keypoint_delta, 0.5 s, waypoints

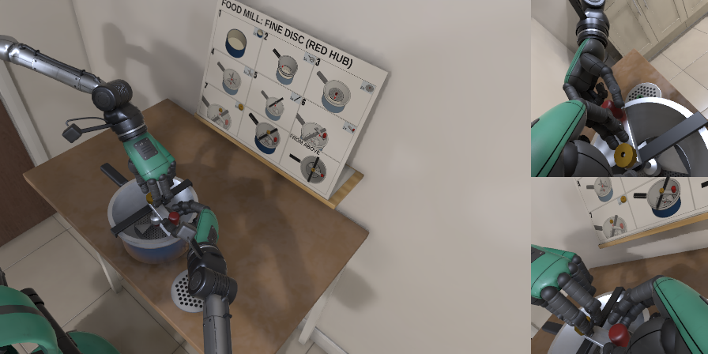R -130 652 470, -77 42 48, 53 0 85, 19, tips 15 29 125, 24 63 125, 7 63 125, -10 41 65, -21 39 59. L -185 651 523, -1 100 0, -74 -1 67, 32, tips 15 -23 124, 23 -70 125, 6 -70 125, -10 -40 66, -22 -39 59. Base. Camera 804, 7 74 67, 100 -10 0

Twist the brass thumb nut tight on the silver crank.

R501500501502500503497500495t499500500i500500500m500499500r500500499l500500500 L499500498485499467520499533t500500500m500501500r500500500l500500500 B500500500
